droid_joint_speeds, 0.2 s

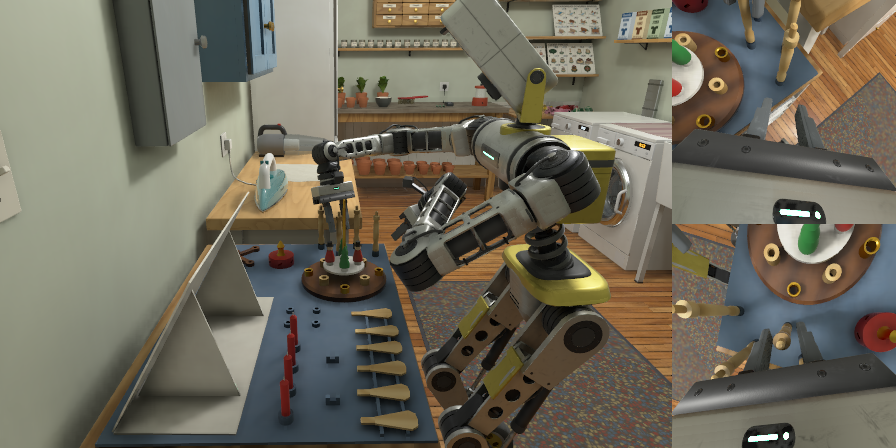R joints 74 51 -77 93 -80 87 -79, 441 -204 96, -17 30 -94, 87 50 0, 35. L joints 57 1 -91 124 -158 91 64, 274 -148 97, 45 -49 -74, -74 -67 0, 33. Torso joints 368. Base. Camera 461 1005 562, -1 -94 -35, -100 1 0

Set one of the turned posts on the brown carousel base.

[0.00, 0.00, 0.00, 0.00, 0.00, 0.00, 0.00, 0.99, 0.00, 0.00, 0.00, 0.00, 0.00, 0.00, 0.00, 0.70, 0.000, 0.000, 0.000, 0.00]
